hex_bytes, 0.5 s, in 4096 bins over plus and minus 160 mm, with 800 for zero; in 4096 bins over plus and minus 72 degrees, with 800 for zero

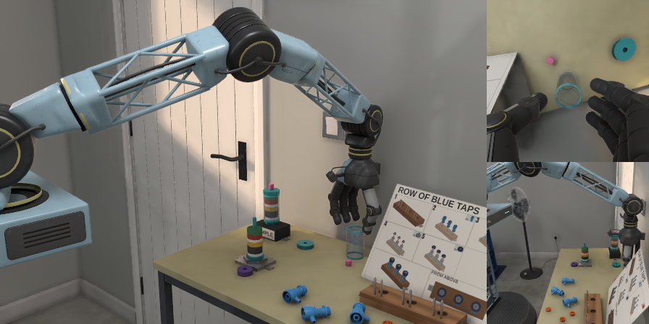R 292 551 1478, -1 100 3, -44 -3 90, 64, tips 0 -44 176, 30 42 178, 0 43 178, -30 42 178. Camera 1387, -1 25 97, 100 2 0

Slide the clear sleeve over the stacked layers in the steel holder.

7FF7F992C8008008009D080083D8008007D97FF8007DF7FF8007E67FF
